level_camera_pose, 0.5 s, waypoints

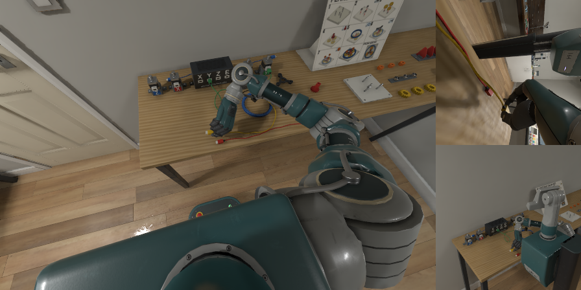R -19 504 294, -66 75 -10, 13 -1 -99, 4, tips 15 33 124, 16 60 125, 6 45 63, -10 43 56, -22 42 51. Base. Camera 563, 0 91 42, 100 0 0
R495626324434575490513499401004t500500500i500500500m500500500r500500500l500500500 B500500500

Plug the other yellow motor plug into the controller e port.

R498608334436575516474499404000t501507498i501492497r499499501l500500501
